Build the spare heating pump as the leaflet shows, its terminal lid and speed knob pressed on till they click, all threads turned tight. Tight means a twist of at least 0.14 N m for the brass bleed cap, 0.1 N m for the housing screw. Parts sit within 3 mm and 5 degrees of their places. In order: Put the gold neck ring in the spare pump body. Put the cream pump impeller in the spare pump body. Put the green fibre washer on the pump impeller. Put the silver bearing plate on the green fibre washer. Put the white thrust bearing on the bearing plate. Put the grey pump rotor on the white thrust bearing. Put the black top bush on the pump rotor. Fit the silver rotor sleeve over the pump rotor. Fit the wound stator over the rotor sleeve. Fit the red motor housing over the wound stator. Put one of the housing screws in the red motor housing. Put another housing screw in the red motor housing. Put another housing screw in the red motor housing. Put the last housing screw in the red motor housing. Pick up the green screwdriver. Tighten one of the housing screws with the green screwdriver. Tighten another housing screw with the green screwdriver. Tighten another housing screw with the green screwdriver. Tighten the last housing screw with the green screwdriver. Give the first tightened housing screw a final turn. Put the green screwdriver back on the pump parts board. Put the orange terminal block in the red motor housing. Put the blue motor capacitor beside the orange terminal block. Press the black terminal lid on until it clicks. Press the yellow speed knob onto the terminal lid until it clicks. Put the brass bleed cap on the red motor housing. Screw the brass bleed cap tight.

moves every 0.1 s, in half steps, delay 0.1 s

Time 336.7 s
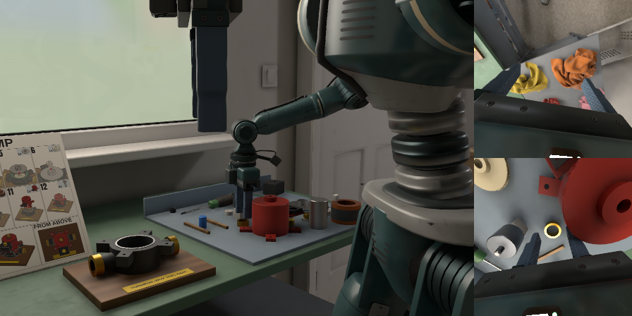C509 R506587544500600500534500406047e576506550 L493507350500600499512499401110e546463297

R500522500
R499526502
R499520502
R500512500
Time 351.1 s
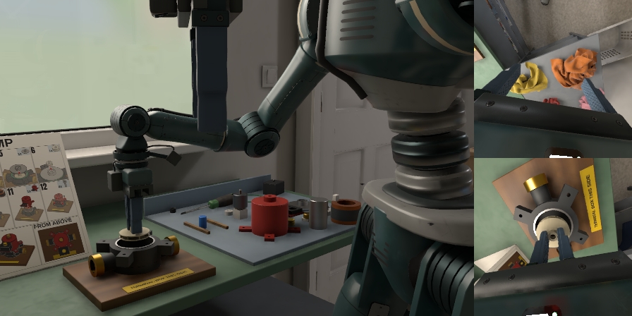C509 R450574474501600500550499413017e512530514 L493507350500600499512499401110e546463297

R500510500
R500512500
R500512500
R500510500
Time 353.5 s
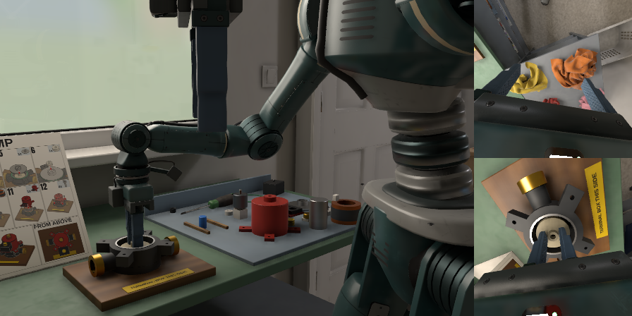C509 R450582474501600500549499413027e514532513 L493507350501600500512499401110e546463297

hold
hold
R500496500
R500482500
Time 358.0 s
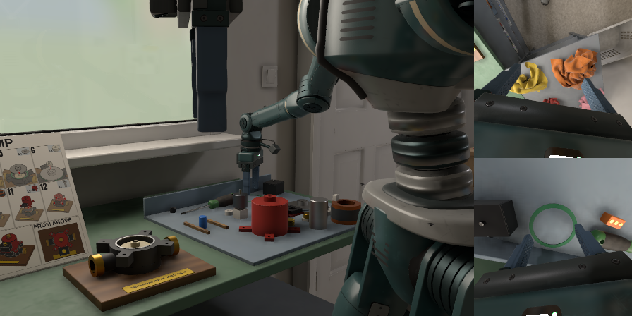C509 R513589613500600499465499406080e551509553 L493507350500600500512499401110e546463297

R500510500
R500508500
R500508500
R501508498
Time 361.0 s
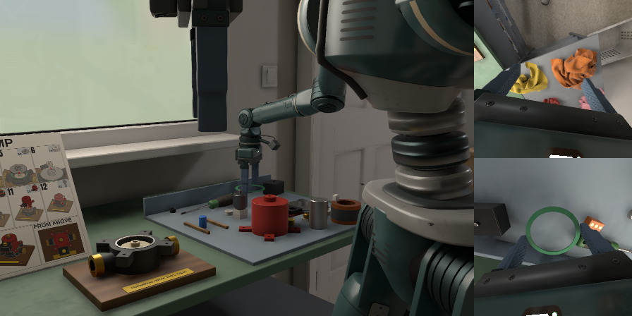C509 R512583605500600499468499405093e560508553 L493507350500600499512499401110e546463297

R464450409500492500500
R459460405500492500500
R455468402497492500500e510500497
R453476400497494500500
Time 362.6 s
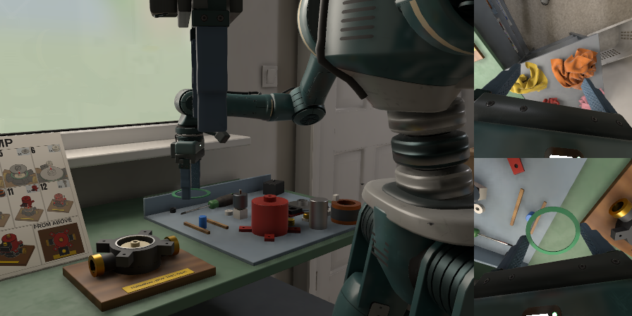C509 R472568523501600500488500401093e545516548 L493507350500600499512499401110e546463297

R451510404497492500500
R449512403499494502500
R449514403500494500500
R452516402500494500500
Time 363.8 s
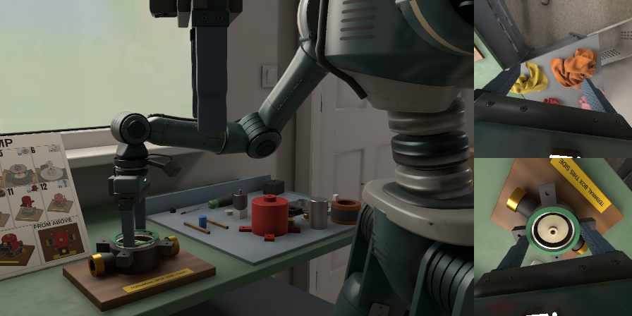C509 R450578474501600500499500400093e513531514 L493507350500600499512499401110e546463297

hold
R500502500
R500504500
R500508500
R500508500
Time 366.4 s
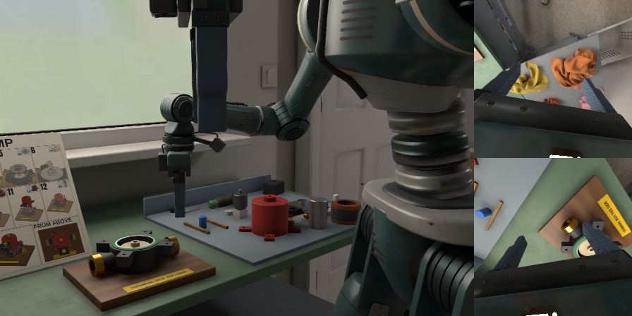C509 R472569499500600500511500401101e532524537 L493507350501600500512500401110e546463297

R573490581498490499500
R570492577501490498500e582430558
R567494575501488498500e588448535
R570496574501488498500e600472512
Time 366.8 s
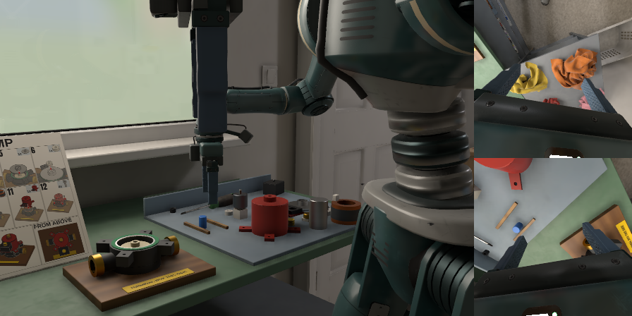C509 R487567516500600500519500402101e550510552 L493507350501600500512500401110e546463297

R572498578500490500500e606478496
R574500582500492500500e604478488
R573502584501492498500e600480480
R571502583503490500500e592504460
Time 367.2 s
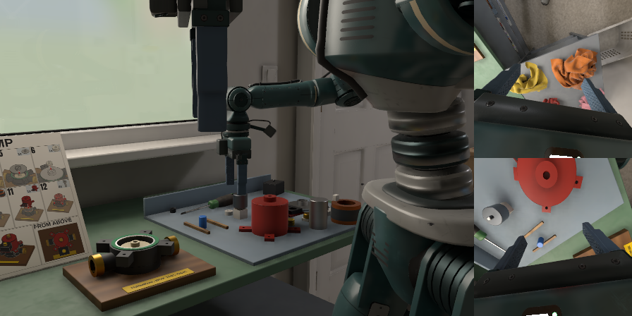C509 R503566532500600499526499403101e572504552 L493507350500600500512500401110e546463297

R573502584503490500500e589528440
R575506585501490498500e576540431
R574508582501490498500e557538433
R571512580501490498500e543530442
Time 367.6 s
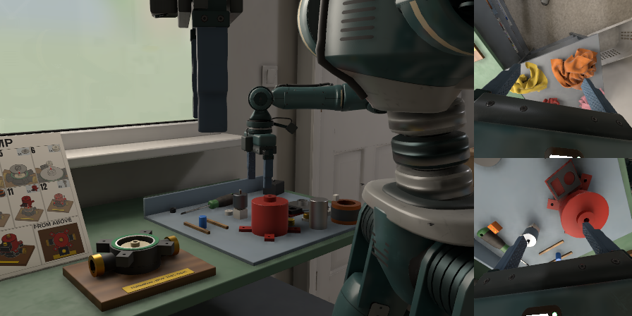C509 R518567550500600499534500406101e590508541 L493507350501600500512500401110e546463297

R573514581501490498500e534522453
R573518581501490498500e523520460
R573520581501490498500e515512472
R569526579500490500500e506516477
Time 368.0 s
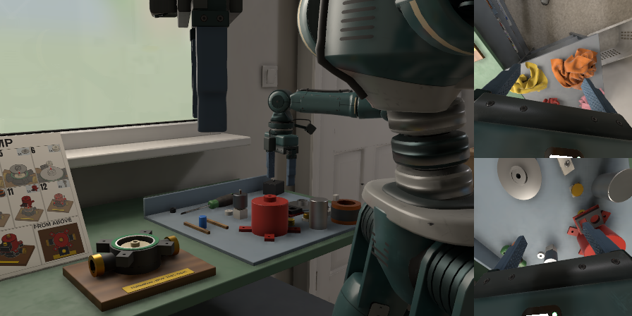C509 R534570567500600500540500409101e598513531 L493507350500600500512499401110e546463297

R566532576502490501500e502510487
R559542566503490500500e500504497
R550548557501492498500
R535552540500492500500
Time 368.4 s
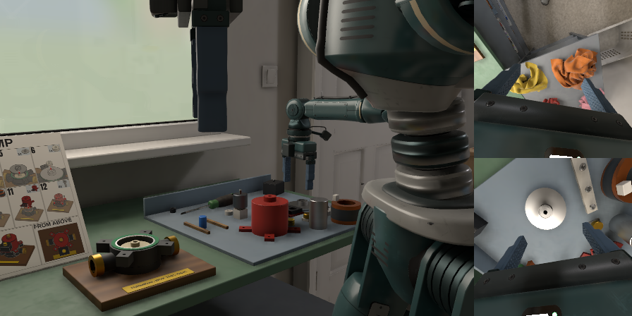C509 R547577582500600500547500412101e599515528 L493507350501600500512500401110e546463297

R518546523
R506530509
R500510503501498498500
hold
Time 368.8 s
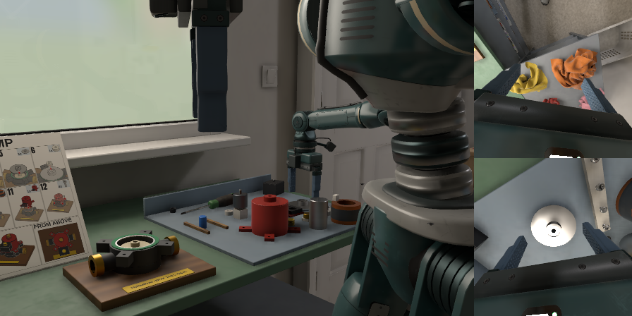C509 R551585586500600500549500413101e597516529 L493507350500600500512499401110e546463297

hold
R498514499500500500460
R497528498500500500460
R497530498502502501460
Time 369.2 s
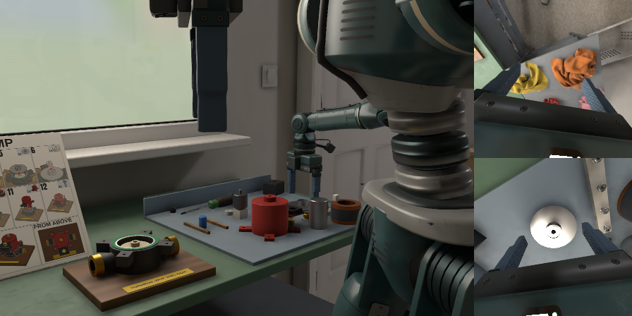C509 R551587586500600500550500413095e597516529 L493507350500600500512499401110e546463297

R498524499502502501460
R501514498500500500465
hold
hold
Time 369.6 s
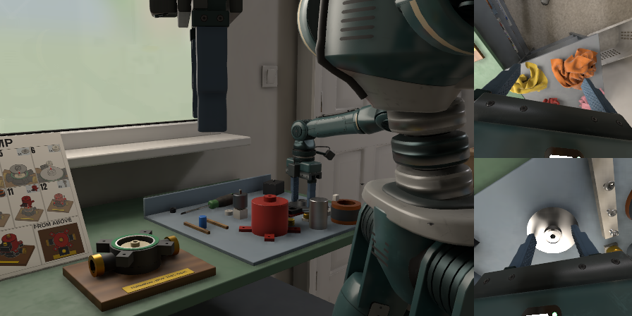C509 R551591586500600500550500413059e595518529 L493507350500600500512499401110e546463297

hold
R500500500500500500480
hold
hold
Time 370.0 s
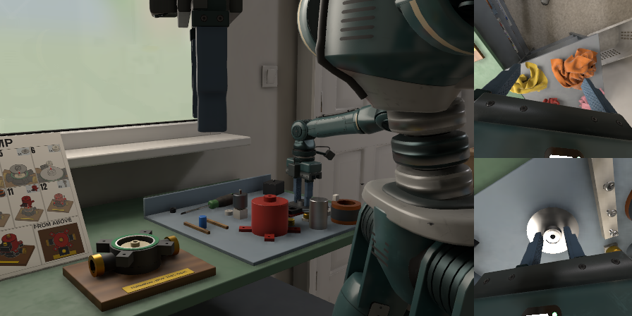C509 R551591586500600500550500413033e595518529 L493507350500600500512499401110e546463297

hold
hold
R500494500
R498486499
R493470495
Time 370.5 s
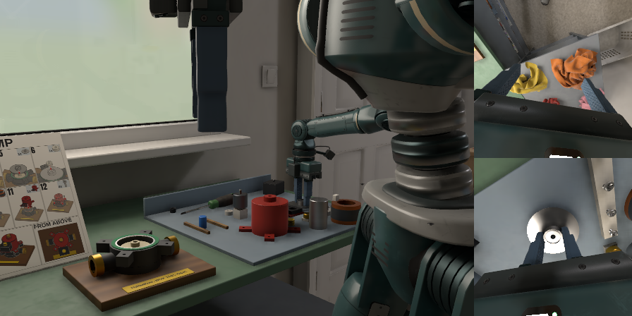C509 R551591586500600500550500413032e595518529 L493507350501600499512499401110e546463297

R488454486
R473444469
R457444450
R443450435
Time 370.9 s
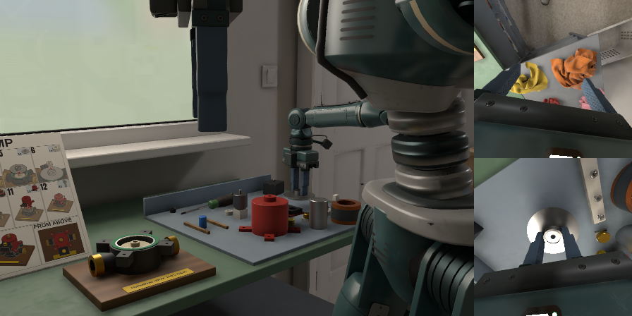C509 R546581581500600500550500413032e598516528 L493507350500600499512499401110e546463297

R436458428
R432466423
R431472421
R429476420e469526502
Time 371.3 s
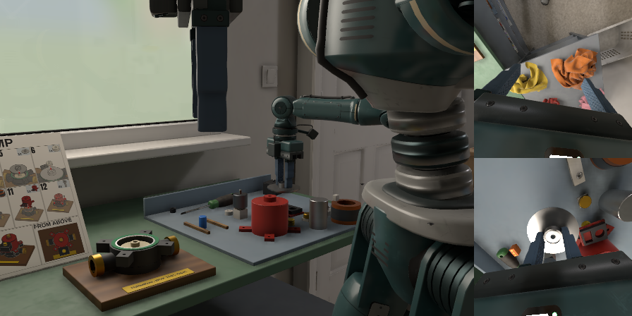C509 R533573566500600501550500413032e597517528 L493507350501600499512499401110e546463297

R429480420
R429484420
R429486420
R426486421e446504535
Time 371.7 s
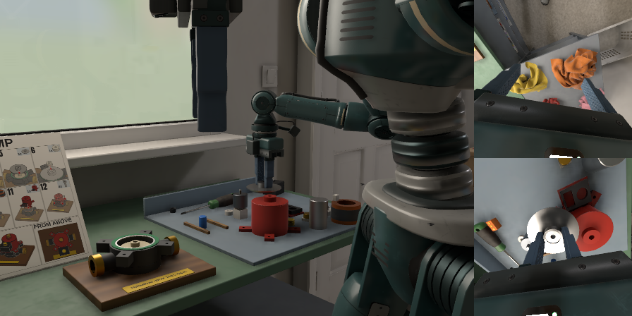C509 R518569549501600500550500413032e590522529 L493507350500600499512499401110e546463297

R427488419e443484556
R429492417e433488550
R430494419e421494542
R427494419497500500500e409492541
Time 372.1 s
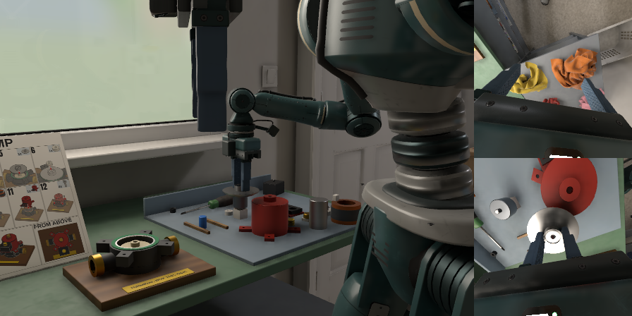C509 R502567532501600501550500413032e578522537 L493507350500600499512499401110e546463297

R429496420e402494531
R427498419e397500518
R429498420e395508499
R427500419e396512485
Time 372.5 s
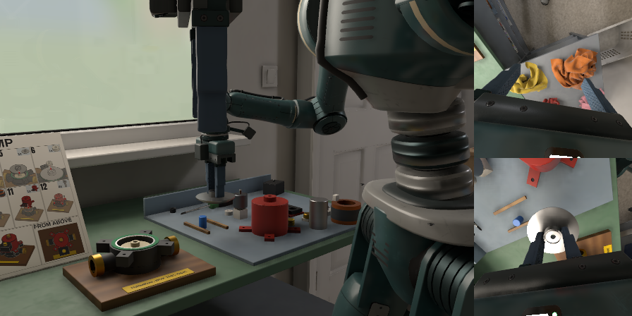C509 R487567515501600500550500413032e557521544 L493507350500600499512499401110e546463297

R426502421e400516471
R426504421498500499500e404526452
R427506419
R426508418
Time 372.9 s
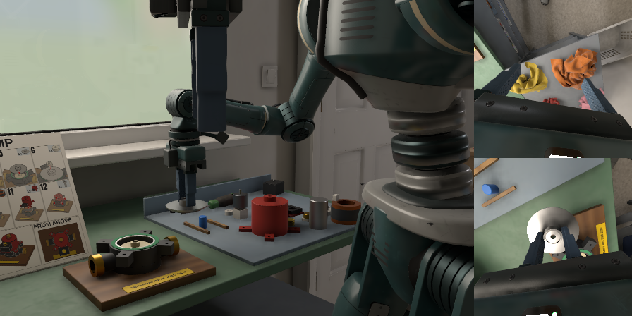C509 R472568498502600500550499413032e536525538 L493507350500600499512499401110e546463297

R429510420
R432514423
R436518428
R449524444
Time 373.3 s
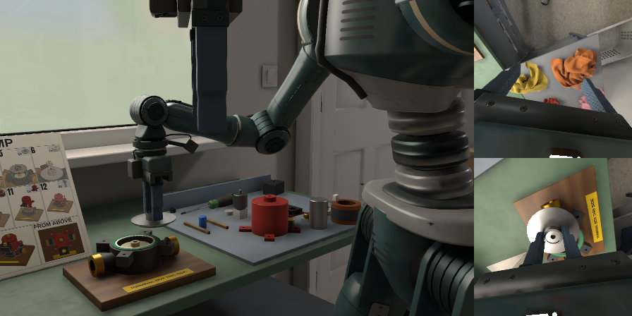C509 R457570481502600500550499413032e519530522 L493507350500600499512499401110e546463297

R466528461
R484520481
R495506494
hold
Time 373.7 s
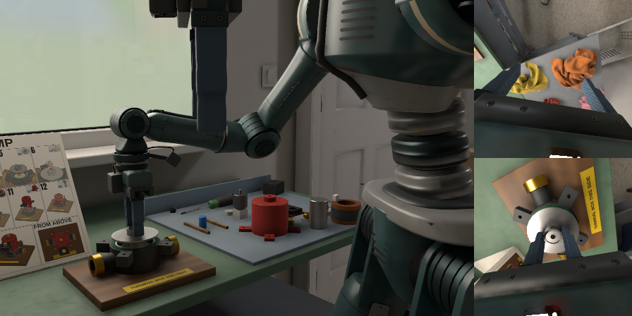C509 R450575474502600500550499414032e512531513 L493507350501600499512499401110e546463297

R500498500500502500500
hold
R500498500500500500500
R502500501
R502504501
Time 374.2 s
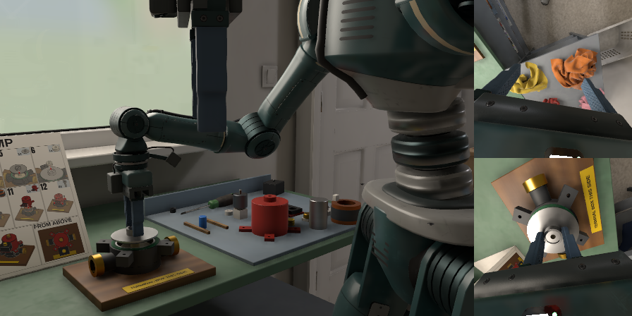C509 R450575474502600500550499413032e512531513 L493507350501600500512499401110e546463297

R500508500
R499510502
R500510500
R500510500
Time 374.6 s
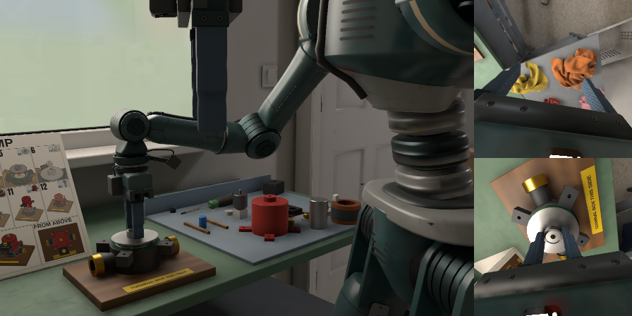C509 R450577474502600500550499413032e513531513 L493507350501600500512499401110e546463297

R500510500
hold
hold
hold
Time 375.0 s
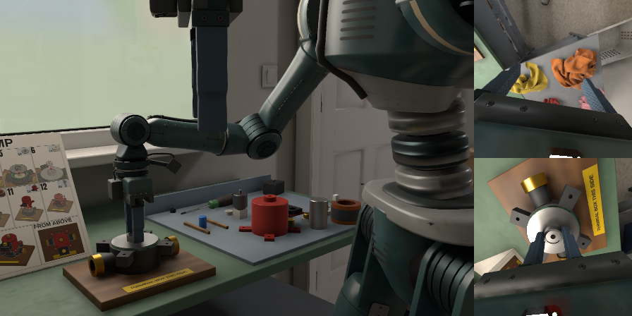C509 R450578474501600500550499413032e513531513 L493507350500600500512499401110e546463297

R500502500498500499510
R500502500498500499509
R500502500
hold
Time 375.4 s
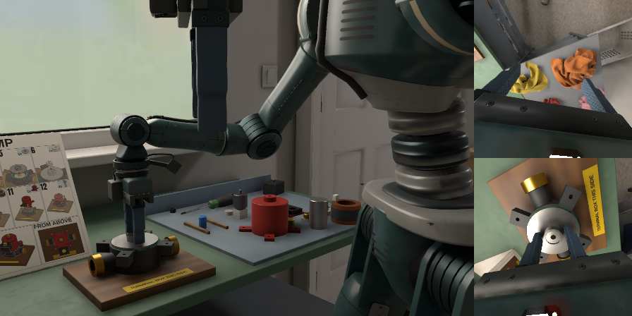C509 R450579474502600500550499413041e513531513 L493507350501600500512499401110e546463297

R500488500
R500464500
R507454515500504500500
R520468541500510500500
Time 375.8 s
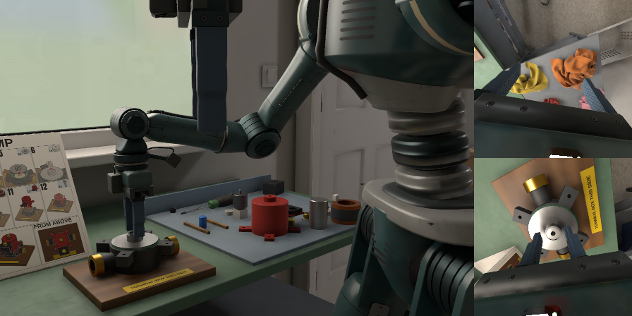C509 R450574474502600499550499413041e513531513 L493507350501600500512499401110e546463297

R532486569500514500500
R540496589500518500500
R544502597500520500500
R545506598500520500500
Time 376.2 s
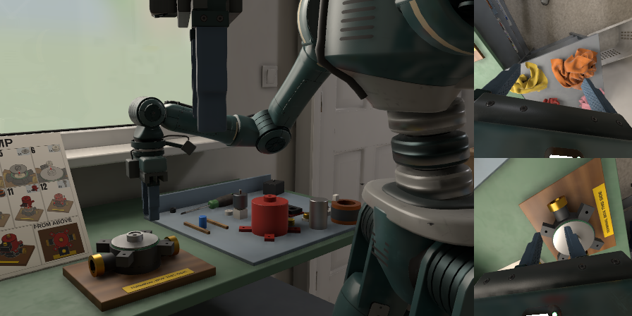C509 R457571490501600499539499408041e520530523 L493507350501600500512499401110e546463297

R546508601502520501500
R545510598502520501500
R545510598500520500500
R545510598500520500500
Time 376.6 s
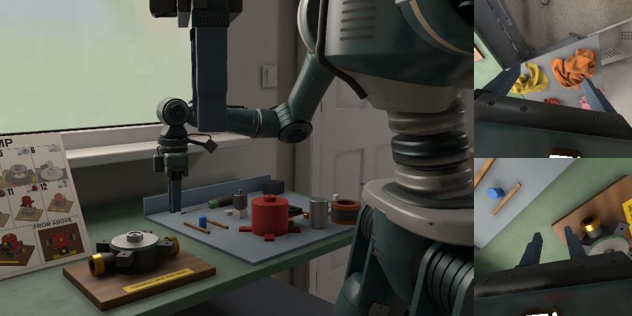C509 R467573511500600500525499403041e535526537 L493507350501600500512500401110e546463297

R544512600500520500500
R545514598500520500500e562476527
R545516598501520498500
R545516598503520500500
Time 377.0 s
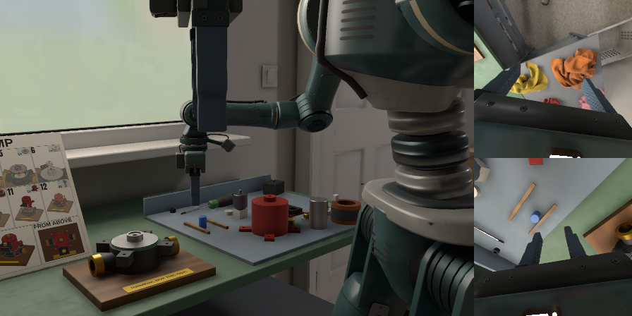C509 R477575532500600499510499401041e549520545 L493507350500600500512500401110e546463297

R547516597502520501500
R548518598500520500500
R548522595500520500500
R544524593503520500500
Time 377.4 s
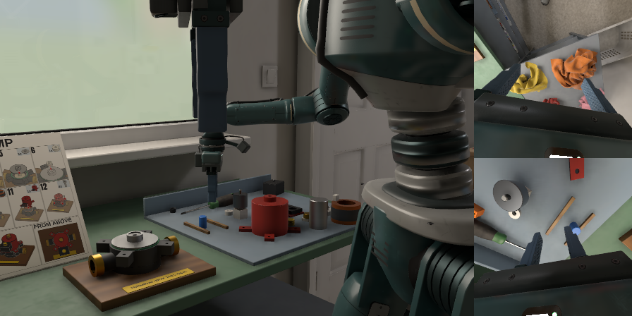C509 R487579553500600499496499400041e560516548 L493507350500600500512500401110e546463297

R542524579503518500500
R538526561500516500500
R527522539500510500500
hold
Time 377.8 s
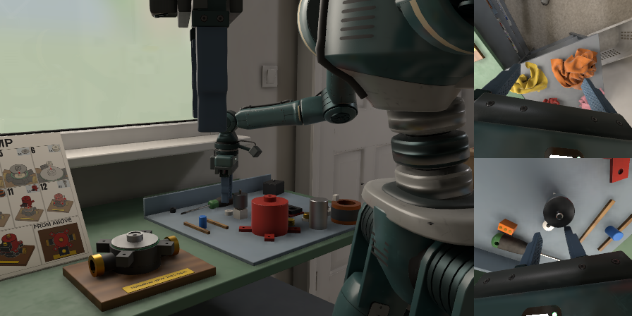C509 R496584568500600499483499401041e566515548 L493507350500600500512500401110e546463297

hold
hold
R500500500
R500504500500500500497
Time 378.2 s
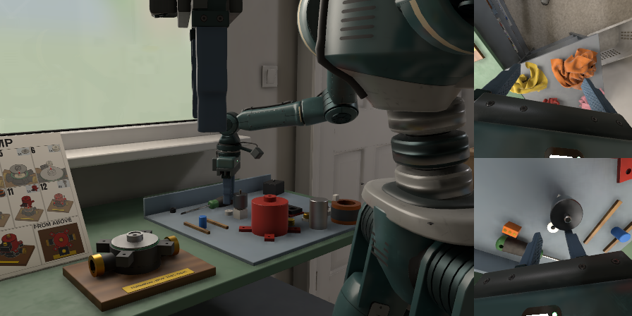C509 R496585569500600500482500402041e566515547 L493507350501600500512499401110e546463297

R500520500
R501536498
R500538500
R500532500
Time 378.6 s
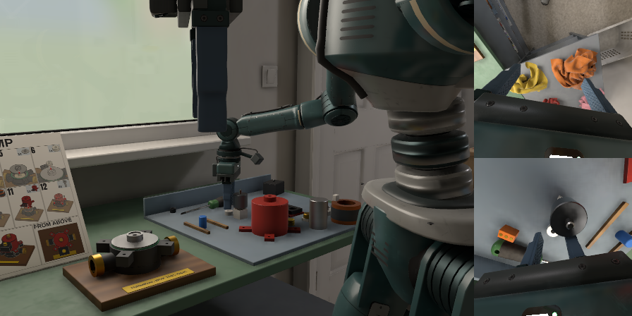C509 R496590569500600500482500402038e565516546 L493507350500600500512499401110e546463297

R500518500
hold
R500502500
hold
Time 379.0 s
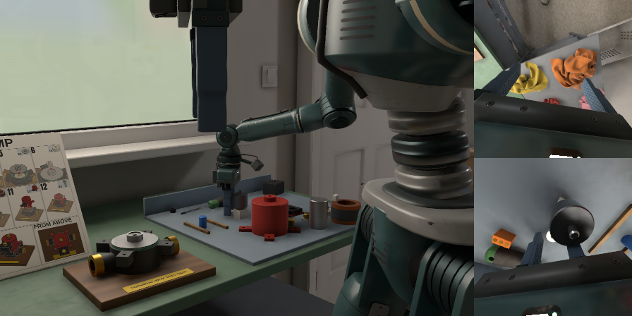C509 R496593569500600500483500402038e564518545 L493507350500600500512499401110e546463297

R500500500500500500481
hold
hold
hold
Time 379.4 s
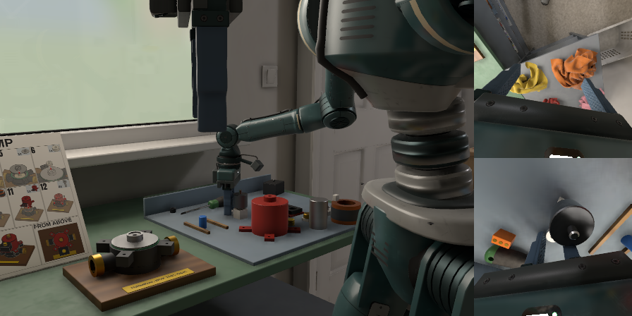C509 R496593569500600500483500402024e564518545 L493507350500600500512499401110e546463297

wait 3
R500494500
R497486498
R486472488500498500500
R474462471500496500500
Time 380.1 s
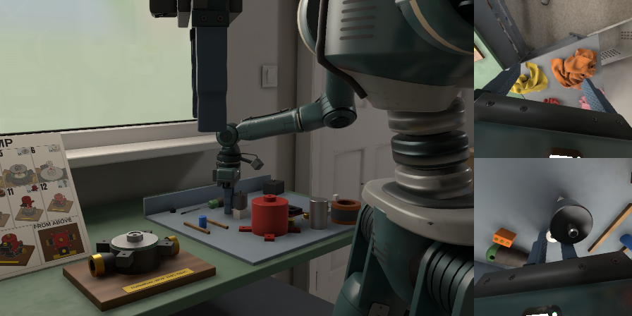C509 R496592569500600500482500402023e565517546 L493507350501600500512499401110e546463297

R459458447500492500500
R452462422498490499500
R450466408498490499500
R452470402500490500500
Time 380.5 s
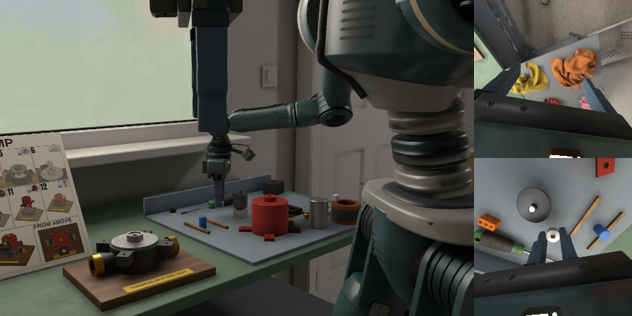C509 R488584558500600500487500401023e561517547 L493507350500600499512499401110e546463297

R453474400500490500500
R451476399498490499500
R452478398498490499500
R452480398498490499500
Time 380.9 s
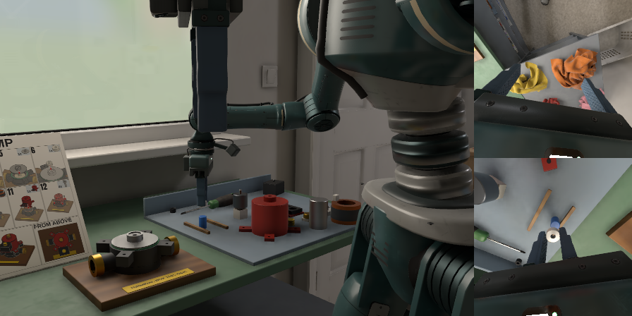C509 R478578537501600500495500400023e552520545 L493507350500600499512499401110e546463297

R454482399499490502500
R454484396499490502500
R455486397498490499500
R454486396498488499500
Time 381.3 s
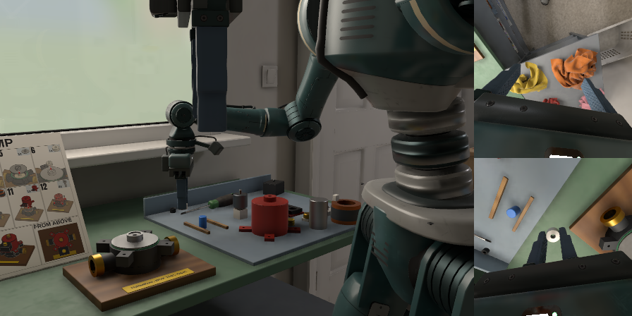C509 R468574516501600500502500400023e539526538 L493507350500600499512499401110e546463297

R455488397500490500500
R456492396500490500500
R457494398500490500500
R457498401498490499500
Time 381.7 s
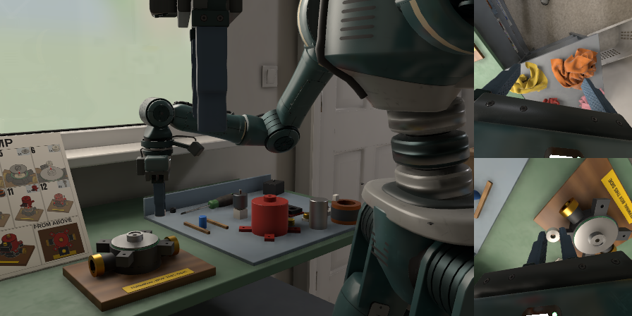C509 R458572493502600500510500401023e524530525 L493507350500600499512499401110e546463297

R466504417497492500500
R474510437499494502500
R486508468
R495504489500498500500
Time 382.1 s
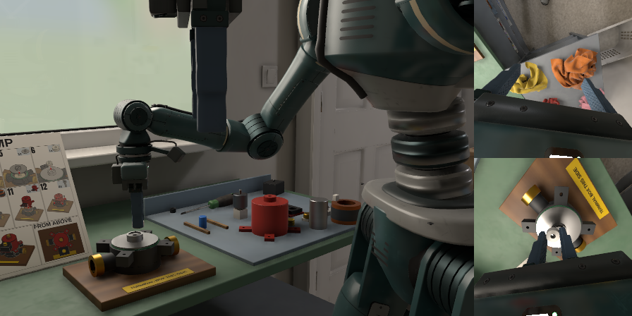C509 R451572476502600500516499401023e514531513 L493507350500600499512499401110e546463297

hold
R500500500
hold
R500504500
R500508500499500502500
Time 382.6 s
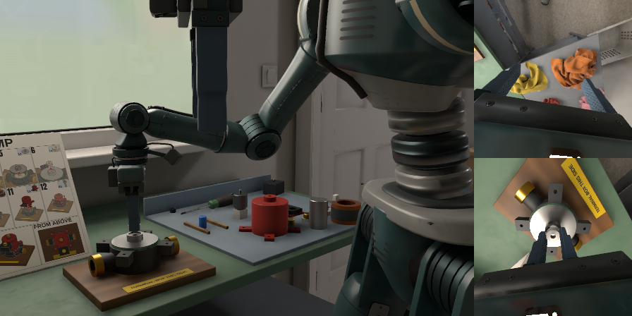C509 R450573474502600500517499402023e513531512 L493507350500600500512499401110e546463297

R500510500
R502508501
R502508501
R500510500
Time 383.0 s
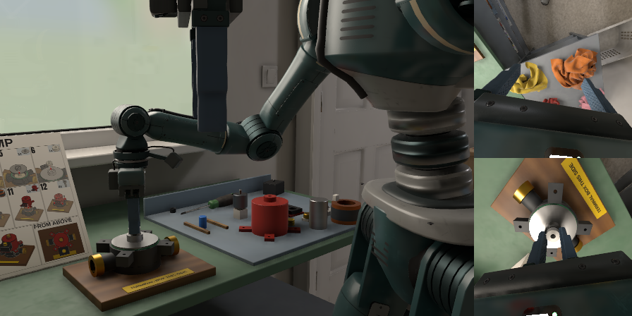C509 R450574474501600499517499402023e514532512 L493507350501600500512499401110e546463297

hold
R500500500
hold
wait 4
R500500500500500500531
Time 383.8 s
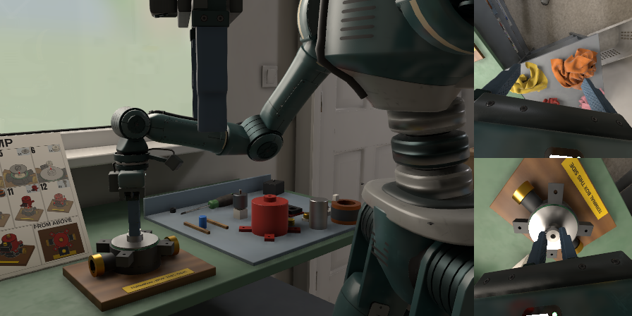C509 R450575474501600499517499402023e514532512 L493507350501600500512499401110e546463297

hold
hold
hold
hold
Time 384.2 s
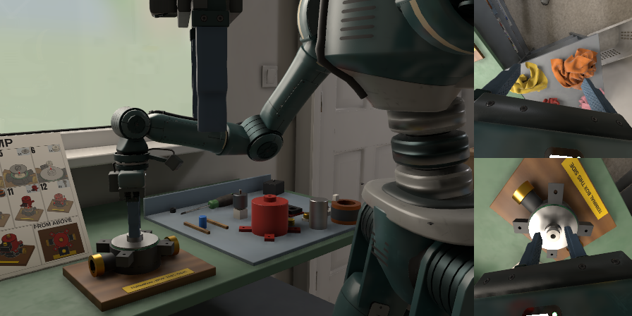C509 R450575474501600499517499402045e514532512 L493507350500600500512499401110e546463297

hold
hold
R500494500
R500484500
R506474509
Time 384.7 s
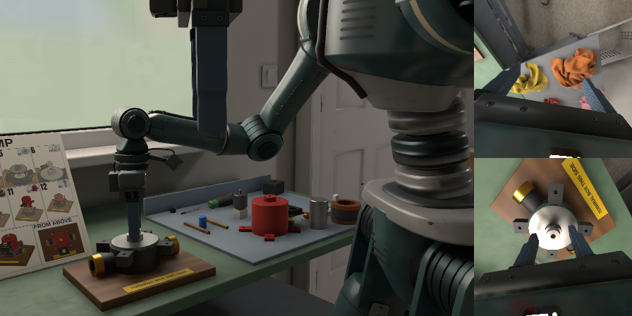C509 R450575474501600499517499402054e514532512 L493507350500600500512499401110e546463297

R516466526500496500500
R531466549500494500500
R545472571502492501500e535472586
R553482584500490500500e541450612
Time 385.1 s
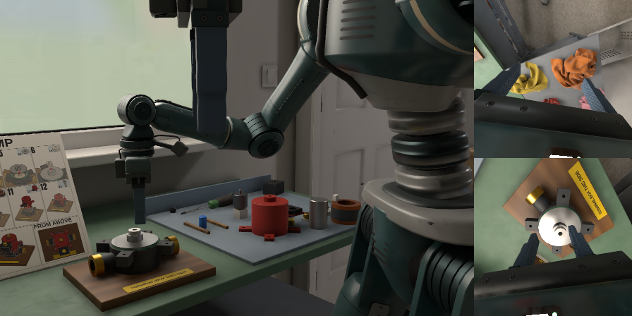C509 R454569480501600499520499402054e516531517 L493507350501600500512500401110e546463297

R556488591501488498500e552448606
R557492592501490498500
R557494592500490500500
R559496593500490500500
